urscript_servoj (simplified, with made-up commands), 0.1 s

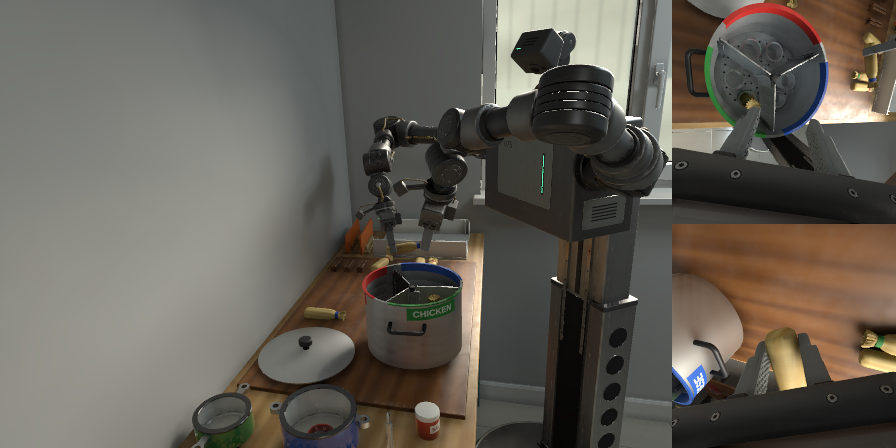R joints 99 63 -114 129 -54 3 -10, 391 -283 161, 0 39 -92, -29 -88 -37, 32. L joints 120 30 -108 123 -47 17 -27, 438 76 330, -1 -43 -90, -61 -71 35, 54. Torso joints 848. Base. Camera 887 1012 709, -23 -92 -31, -96 26 -9
right: servoj([1.7194, 1.0915, -1.9874, 2.2430, -0.9505, 0.0570, -0.1687])
right: rq_move(180)
left: servoj([2.0877, 0.5313, -1.8899, 2.1496, -0.8152, 0.3038, -0.4782])
left: rq_move(131)
set_torso([0.848])
set_base([0.000, 0.000, 0.0000])

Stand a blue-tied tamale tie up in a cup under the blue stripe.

right: servoj([1.7115, 1.0852, -1.9194, 2.2005, -0.8989, 0.1606, 0.2246])
right: rq_move(189)
left: servoj([2.0122, 0.4629, -1.8206, 2.1038, -0.7556, 0.2389, -0.2388])
set_base([0.000, 0.000, 0.0001])
